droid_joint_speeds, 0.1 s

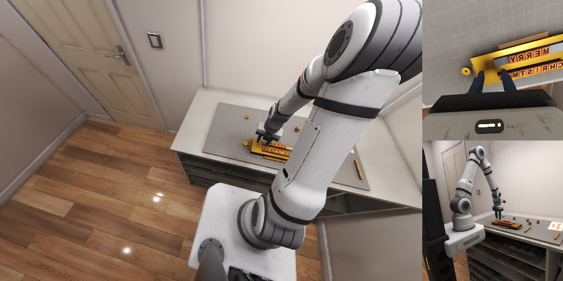R joints 0 24 131 0 24 10, 449 3 931, 1 0 -100, -17 -99 0, 38. Torso joints 557. Base. Camera -10 168 1574, 52 14 -84, 26 -97 0

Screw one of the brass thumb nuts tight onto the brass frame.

[-0.32, 0.02, -0.05, 0.03, 0.03, -1.72, 0.65, 0.000, 0.000, 0.000, 0.00]
